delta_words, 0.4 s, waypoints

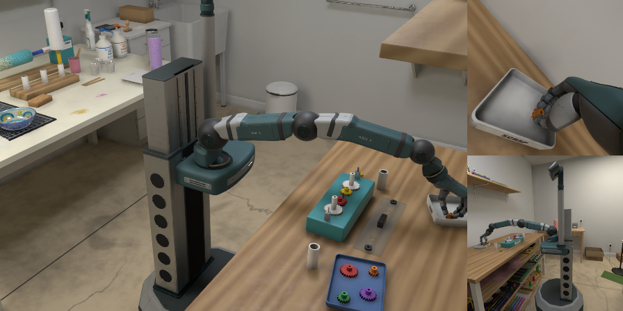R 690 895 1259, 5 100 -2, 93 -5 -36, 13, tips 14 32 124, 24 60 125, 6 61 125. Base. Camera 925, 0 48 88, 100 0 0

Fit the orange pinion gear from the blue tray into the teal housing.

R right 0 tipaway 0 open 10t501496500i500506500m500505500 B500500500
